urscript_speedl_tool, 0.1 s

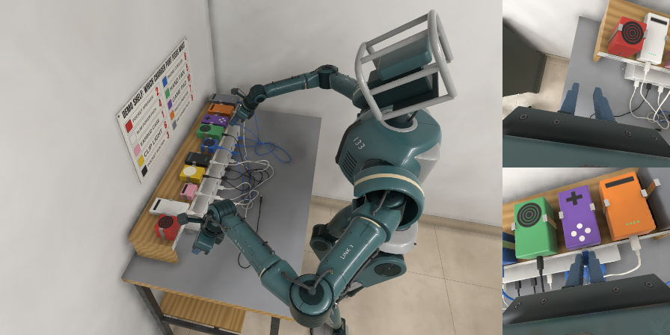R -94 920 1216, -56 82 15, 24 -1 97, 11. L -168 856 524, -42 90 10, 23 0 97, 28. Base. Camera 1060, -1 71 71, 100 1 0

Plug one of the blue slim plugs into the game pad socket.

speedl(in_tool([0.015, 0.000, 0.010, 0.00, 0.00, 0.00]), a=5) # right
rq_move(255) # right
speedl(in_tool([0.000, 0.000, 0.000, 0.00, 0.00, 0.00]), a=5) # left
rq_move(190) # left
set_base([0.000, 0.000, 0.00])
